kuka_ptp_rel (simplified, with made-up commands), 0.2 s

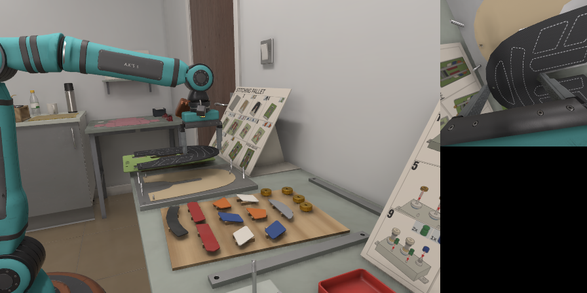R joints 22 0 102 1 77 -94, 612 -219 87, 1 1 -100, -95 31 0, 105. Camera 112 -980 310, 58 78 -24, 79 -61 -4

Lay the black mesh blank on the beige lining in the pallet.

PTP_REL {A1 3.96, A2 1.54, A3 -0.60, A4 0.02, A5 -0.94, A6 -3.96}
GRIP(100.9)
